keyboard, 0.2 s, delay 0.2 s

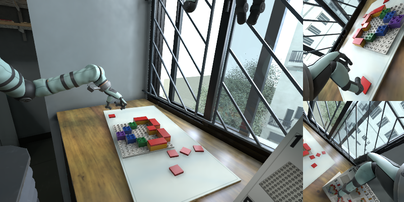R 83 -47 211, 0 100 0, 88 0 48, 81, tips 13 -10 103, 18 89 104, 3 90 105. L -161 304 709, 0 100 1, -100 0 -9, 27, tips 13 -12 90, 13 -67 92, 5 -37 62. Camera 356, 2 33 94, 100 -5 0

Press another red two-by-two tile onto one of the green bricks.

L> a8 f9 w4 q6 x1
